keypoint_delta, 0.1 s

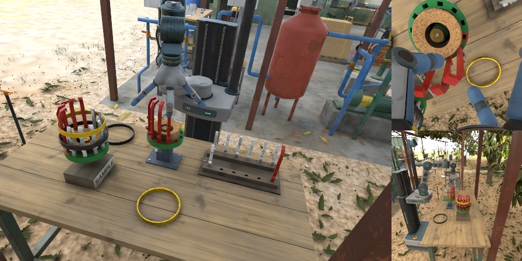R -51 420 752, 0 100 0, 11 0 -99, 54, tips 0 -36 158, 122 0 140, 0 36 157, -121 0 141. Base. Camera 714, 6 56 83, 99 -10 0

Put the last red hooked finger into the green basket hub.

R499491504500500505501500496t500500500i502500498m500500500r498500497 B500500500
